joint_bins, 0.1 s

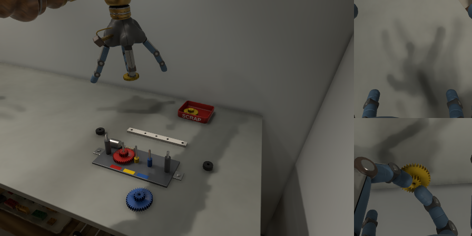R joints 38 32 -38 74 18 -90 -40, 766 -421 129, 16 -4 -99, 78 62 10, 12, tips 0 -15 163, 124 0 174, 1 16 163, -117 0 177. L joints 79 11 -85 98 59 -99 30, 516 76 135, -13 -71 -69, -94 -12 31, 195, tips 0 110 179, 110 0 179, 0 -110 179, -110 0 179. Torso joints 524. Base. Camera 142 -796 374, 82 26 -50, 34 -94 6

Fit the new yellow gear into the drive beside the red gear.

140 114 127 147 119 131 120 0 128 128 128 128 128 128 128 128 128 128 128 128 128 128 128 128 128 128 128 255 128 128 128 128 128 128 128 128 128 128 128 128 128 128 128 128
